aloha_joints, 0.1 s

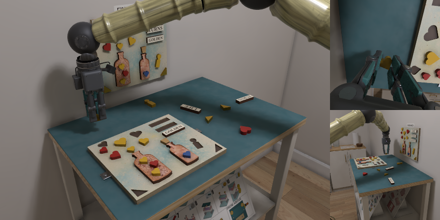R joints 119 -6 52 63 -43 -72 -21, 841 209 68, 0 0 -100, -95 31 0, 24. Torso joints 462. Base. Camera 157 582 477, 63 -62 -47, -71 -70 -2
[2.078, -0.105, 0.902, 1.104, -0.759, -1.263, -0.360, 0.21, 0.462, 0.000, 0.000, 0.000]

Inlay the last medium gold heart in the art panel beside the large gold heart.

[2.074, -0.087, 0.955, 1.152, -0.810, -1.267, -0.601, 0.16, 0.462, 0.000, 0.000, 0.000]
